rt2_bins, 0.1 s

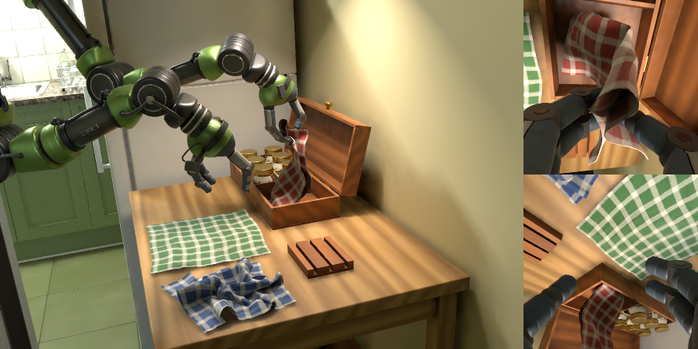R 495 -268 172, 22 36 -91, -86 52 0, 62, tips 0 -40 146, 12 39 147, -12 39 147. L 672 -58 191, 19 -9 -98, 97 14 18, 0, tips 0 6 142, 12 -6 144, -12 -6 144. Base. Camera 423 -1239 522, 14 93 -33, 98 -17 -7

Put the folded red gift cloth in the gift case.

0 128 128 128 128 128 128 128 128 128 128 128 128 128 128 128 128 131 129 124 129 126 128 255 128 128 128 128 128 128 128 128 128 128 128 128
